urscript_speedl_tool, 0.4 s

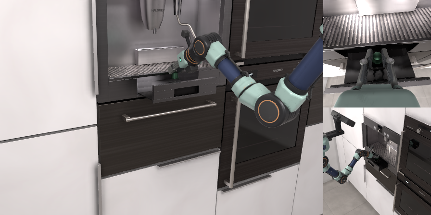R 59 294 1372, -40 52 75, 88 1 47, 24. Base. Camera 1473, 1 31 95, 100 -2 0

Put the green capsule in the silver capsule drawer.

speedl(in_tool([-0.022, 0.001, 0.013, 0.00, 0.00, 0.00]), a=5)
rq_move(255)
set_base([0.000, 0.000, 0.000])
